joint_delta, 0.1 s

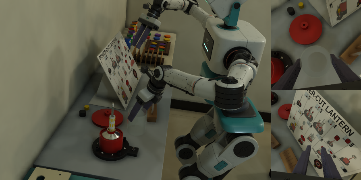R joints 113 70 -94 121 -83 69 16, 470 -221 241, 43 32 -85, 60 -80 0, 30. L joints 105 68 -113 126 -99 57 22, 441 222 89, 32 -25 -91, -62 -79 0, 84. Torso joints 290. Base. Camera 475 1348 819, -1 -88 -48, -100 -3 7

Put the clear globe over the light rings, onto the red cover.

R500501500500500500500500 L513503513501521517492495 B500500500
